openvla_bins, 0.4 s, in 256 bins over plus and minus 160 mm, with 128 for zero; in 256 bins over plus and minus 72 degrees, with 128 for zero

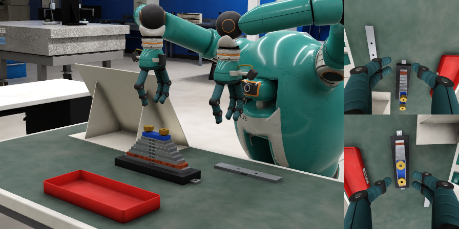R -57 -45 1538, -1 98 22, 65 -16 74, 42, tips 0 -30 145, 12 29 146, -12 29 146. L 140 3 1398, -2 98 21, -65 14 -75, 42, tips 0 30 146, 12 -29 147, -12 -29 147. Base. Camera 499, 1 -98 -21

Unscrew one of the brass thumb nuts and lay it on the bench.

128 143 132 128 128 128 85 128 128 128 128 128 128 128 128 128 128 128 128 128 128 128 85 128 128 128 128 128 128 128 128 128 128 128 128
